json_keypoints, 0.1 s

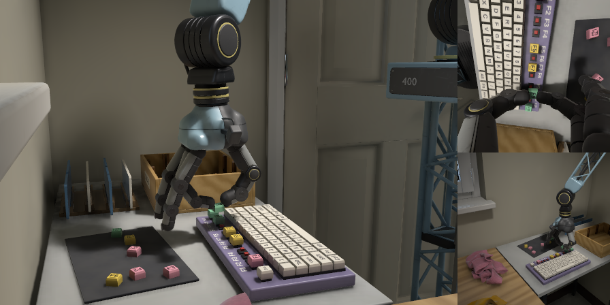R 640 -88 66, -5 1 -100, 97 -23 -5, 10, tips 0 -19 158, 30 95 177, 0 14 160, -30 95 176. Base. Camera 1053 587 306, -53 -82 -18, -84 54 0
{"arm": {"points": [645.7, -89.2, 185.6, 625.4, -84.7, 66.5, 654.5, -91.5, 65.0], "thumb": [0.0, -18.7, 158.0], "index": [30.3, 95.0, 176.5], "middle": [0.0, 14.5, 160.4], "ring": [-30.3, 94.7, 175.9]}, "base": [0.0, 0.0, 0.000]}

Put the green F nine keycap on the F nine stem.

{"arm": {"points": [638.8, -90.9, 184.4, 622.6, -86.2, 65.2, 641.8, -91.7, 64.0], "thumb": [0.0, -13.0, 154.9], "index": [30.3, 94.9, 176.6], "middle": [0.0, 5.5, 156.0], "ring": [-30.3, 94.3, 176.1]}, "base": [-0.1, 0.0, 0.000]}
